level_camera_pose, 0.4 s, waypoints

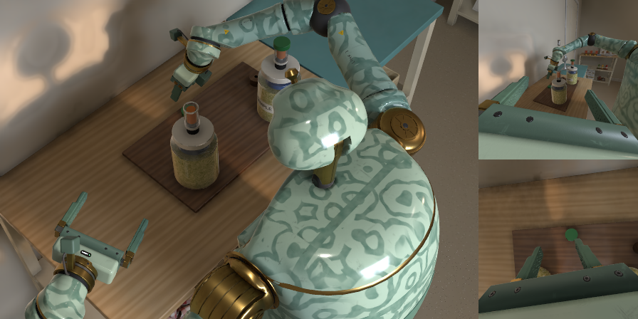R -147 1174 1158, -32 92 21, 56 0 83, 63. L -233 963 634, 31 7 95, 91 25 -32, 110. Base. Camera 1331, 0 79 62, 100 0 0
R463793539468592521556500583063 L442741408531507595591525468110 B500500500

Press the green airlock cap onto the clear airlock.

R463817551468592522556500583063
